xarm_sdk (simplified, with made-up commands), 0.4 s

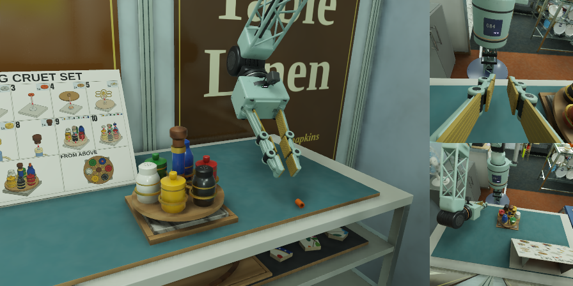R 710 -17 105, -79 17 -58, 18 98 4, 28. Camera 174 451 381, 83 -45 -32, -47 -88 3
arm.set_servo_cartesian([709.8, -17.1, 105.5, 176.1, -54.1, 173.0])
arm.set_gripper_position(137)

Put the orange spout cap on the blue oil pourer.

arm.set_servo_cartesian([689.7, -47.8, 69.4, 179.1, -64.1, 167.8])
arm.set_gripper_position(138)
